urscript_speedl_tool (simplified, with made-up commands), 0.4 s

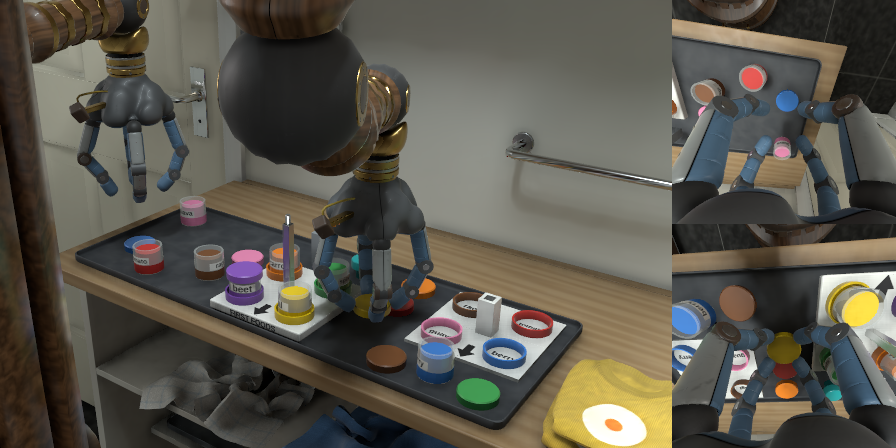R 54 522 960, 0 100 0, -12 0 99, 46, tips 0 -33 178, 33 0 177, 0 32 178, -33 0 177. L -320 449 1210, 0 100 0, -95 0 -31, 61, tips 0 40 179, 41 0 179, 0 -40 179, -40 0 178. Base. Camera 571, 0 39 92, 100 -1 0

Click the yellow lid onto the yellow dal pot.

right: speedl(in_tool([0.058, 0.008, -0.104, -0.01, 0.00, 0.60]), a=5)
right: rq_move(215)
right: set_thumb([0.000, 0.000, 0.000])
right: set_index([0.000, 0.000, 0.000])
right: set_middle([0.000, 0.000, 0.000])
right: set_ring([0.000, 0.000, 0.000])
left: speedl(in_tool([0.000, 0.000, 0.000, 0.00, 0.00, 0.00]), a=5)
left: rq_move(175)
left: set_thumb([0.000, 0.000, 0.000])
left: set_index([0.000, 0.000, 0.000])
left: set_middle([0.000, 0.000, 0.000])
left: set_ring([0.000, 0.000, 0.000])
set_base([0.000, 0.000, 0.000])
